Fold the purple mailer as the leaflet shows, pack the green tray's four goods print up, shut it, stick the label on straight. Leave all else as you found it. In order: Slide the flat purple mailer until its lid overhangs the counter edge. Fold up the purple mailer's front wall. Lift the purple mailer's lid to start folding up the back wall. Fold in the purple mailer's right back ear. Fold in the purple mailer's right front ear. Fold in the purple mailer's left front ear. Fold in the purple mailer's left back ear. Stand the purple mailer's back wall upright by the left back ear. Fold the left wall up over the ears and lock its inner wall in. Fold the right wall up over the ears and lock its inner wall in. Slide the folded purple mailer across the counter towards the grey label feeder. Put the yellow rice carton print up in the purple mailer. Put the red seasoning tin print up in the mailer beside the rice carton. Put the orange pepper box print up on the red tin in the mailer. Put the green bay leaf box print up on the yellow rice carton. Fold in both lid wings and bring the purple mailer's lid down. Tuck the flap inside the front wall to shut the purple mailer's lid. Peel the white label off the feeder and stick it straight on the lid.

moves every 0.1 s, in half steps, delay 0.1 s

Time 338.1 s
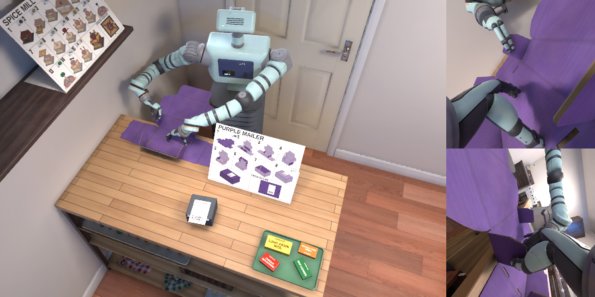C552 R401878594501592460591483462000t513531604i518543605m504543605e397863683 L430890560494600493592502462081t513510602i518411604m503410605e519831577

Rt502519492m500495497
Ri500485493
hold
Rm501496498 Lm499503501
hold
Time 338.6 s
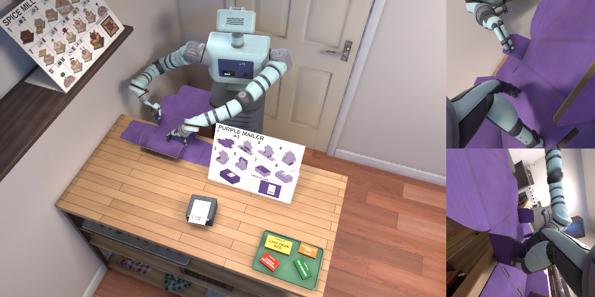C552 R401878594501592460591483462000t513532604i517542605m503543604e397863683 L430890560494600493592502462081t513510602i518411604m504410605e519831577

hold
R498496487507498496500
R497496468521496492500
R491500455530494488500
R486506453533494486500
R486508467524496490500
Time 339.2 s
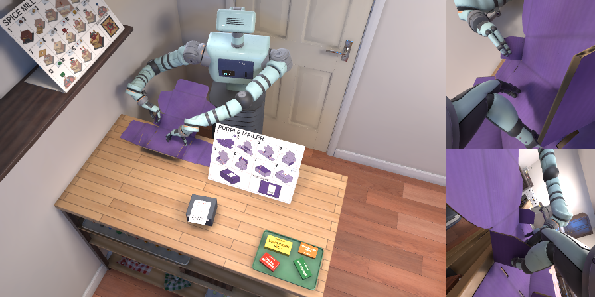C552 R400878589508596473591482463000t513532604i516542605m504543604e389856674 L430890560494600492592502462081t513510602i518411604m503410605e519831577

R492504484510498497500 Lm499504502
hold
hold
hold
R499500498
